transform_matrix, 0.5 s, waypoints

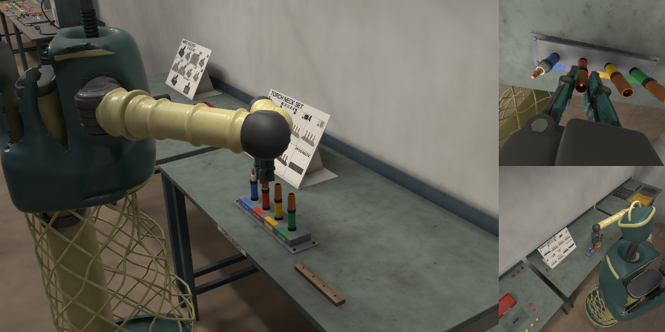R 536 -105 162, 0 0 -100, 22 -98 0, 21. Base. Camera 252 -1682 957, 13 89 -43, 98 -17 -5
matrix: 0.976 0.217 -0.002 0.536 0.217 -0.976 -0.001 -0.105 -0.002 0.001 -1.000 0.162; gripper: 0.021
base: 0.000 0.000 0.000

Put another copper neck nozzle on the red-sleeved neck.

matrix: 0.976 0.218 -0.002 0.536 0.218 -0.976 -0.002 -0.106 -0.002 0.001 -1.000 0.152; gripper: 0.011
